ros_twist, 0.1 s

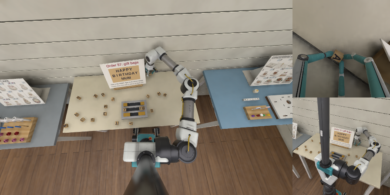R 728 -21 21, 14 5 -99, -24 97 1, 26, tips 0 -34 200, 10 7 201, -10 7 201. Base. Camera 119 -4 918, 36 1 -93, 1 -100 0

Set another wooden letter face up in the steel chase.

twist: {linear: {x: 0.000, y: 0.000, z: 0.000}, angular: {x: 0.00, y: 0.00, z: 0.00}}
gripper: {position: 0.009}
thumb: {thumb_x: 0.000, thumb_y: 0.010, thumb_z: 0.002}
index: {index_x: -0.020, index_y: -0.022, index_z: -0.011}
middle: {middle_x: 0.011, middle_y: -0.011, middle_z: -0.004}
cmd_vel: {linear: {x: 0.000, y: 0.000}, angular: {z: 0.00}}
